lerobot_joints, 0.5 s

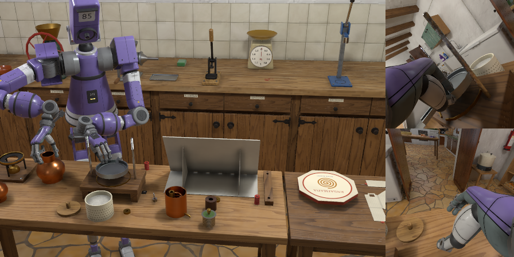R joints 84 67 -99 134 24 -89 145, 420 -261 1009, 39 20 -90, 49 -87 2, 63, tips 15 8 125, 23 86 126, 7 86 126, -10 40 66. L joints 38 7 -73 102 -43 -99 77, 429 -31 944, 50 19 -85, -82 -22 -53, 0, tips 15 -39 122, 20 -53 125, 5 -53 125, -13 -56 121. Torso joints 523. Base. Camera 2238 -241 1959, -85 30 -43, 34 94 -2
{"right_j1.pos": 84.2, "right_j2.pos": 66.8, "right_j3.pos": -98.5, "right_j4.pos": 134.0, "right_j5.pos": 23.7, "right_j6.pos": -89.1, "right_j7.pos": 144.9, "right_grip.pos": 66, "right_thumb_x.pos": 15.1, "right_thumb_y.pos": 7.6, "right_thumb_z.pos": 124.6, "right_index_x.pos": 23.4, "right_index_y.pos": 85.8, "right_index_z.pos": 125.7, "right_middle_x.pos": 6.6, "right_middle_y.pos": 85.7, "right_middle_z.pos": 125.7, "right_ring_x.pos": -10.1, "right_ring_y.pos": 40.4, "right_ring_z.pos": 66.1, "left_j1.pos": 37.6, "left_j2.pos": 6.6, "left_j3.pos": -73.0, "left_j4.pos": 101.6, "left_j5.pos": -42.7, "left_j6.pos": -98.8, "left_j7.pos": 77.5, "left_grip.pos": 0, "left_thumb_x.pos": 15.1, "left_thumb_y.pos": -38.9, "left_thumb_z.pos": 122.4, "left_index_x.pos": 20.2, "left_index_y.pos": -53.4, "left_index_z.pos": 125.1, "left_middle_x.pos": 5.0, "left_middle_y.pos": -52.8, "left_middle_z.pos": 124.7, "left_ring_x.pos": -12.6, "left_ring_y.pos": -55.9, "left_ring_z.pos": 121.4, "t1.pos": 522.8, "forward.pos": 0.0, "left.pos": 0.0, "turn_left.pos": 0.0}

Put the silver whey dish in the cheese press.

{"right_j1.pos": 84.1, "right_j2.pos": 66.7, "right_j3.pos": -98.6, "right_j4.pos": 133.9, "right_j5.pos": 23.6, "right_j6.pos": -89.0, "right_j7.pos": 144.9, "right_grip.pos": 66, "right_thumb_x.pos": 15.4, "right_thumb_y.pos": 7.3, "right_thumb_z.pos": 124.6, "right_index_x.pos": 23.3, "right_index_y.pos": 86.0, "right_index_z.pos": 125.7, "right_middle_x.pos": 6.6, "right_middle_y.pos": 85.9, "right_middle_z.pos": 125.7, "right_ring_x.pos": -10.1, "right_ring_y.pos": 40.4, "right_ring_z.pos": 65.4, "left_j1.pos": 36.9, "left_j2.pos": 6.6, "left_j3.pos": -73.5, "left_j4.pos": 99.2, "left_j5.pos": -43.3, "left_j6.pos": -97.3, "left_j7.pos": 79.7, "left_grip.pos": 0, "left_thumb_x.pos": 17.3, "left_thumb_y.pos": -66.9, "left_thumb_z.pos": 108.4, "left_index_x.pos": 19.6, "left_index_y.pos": -32.9, "left_index_z.pos": 115.0, "left_middle_x.pos": 5.0, "left_middle_y.pos": -42.6, "left_middle_z.pos": 118.6, "left_ring_x.pos": -12.0, "left_ring_y.pos": -51.2, "left_ring_z.pos": 119.5, "t1.pos": 523.1, "forward.pos": -0.1, "left.pos": 0.1, "turn_left.pos": 0.0}
